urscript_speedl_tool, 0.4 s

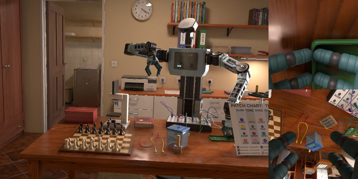R 151 172 1928, 12 90 -42, 96 0 26, 48, tips 19 -32 131, 19 32 131, -19 32 131, -19 -32 131. L 642 562 1680, 0 100 0, -3 0 -100, 0, tips 19 8 109, 19 -8 109, -19 -7 109, -19 8 109. Base. Camera 1319, 1 15 99, 100 -3 0

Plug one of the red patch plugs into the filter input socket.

speedl(in_tool([0.000, 0.000, 0.000, 0.00, 0.00, 0.00]), a=5) # right
rq_move(145) # right
set_thumb([0.000, 0.000, 0.000]) # right
set_index([0.000, 0.000, 0.000]) # right
set_middle([0.000, 0.000, 0.000]) # right
set_ring([0.000, 0.000, 0.000]) # right
speedl(in_tool([-0.007, -0.063, 0.000, 0.00, 0.00, 0.02]), a=5) # left
rq_move(255) # left
set_thumb([0.000, 0.000, 0.000]) # left
set_index([0.000, 0.000, 0.000]) # left
set_middle([0.000, 0.000, 0.000]) # left
set_ring([0.000, 0.000, 0.000]) # left
set_base([0.000, 0.000, 0.000])
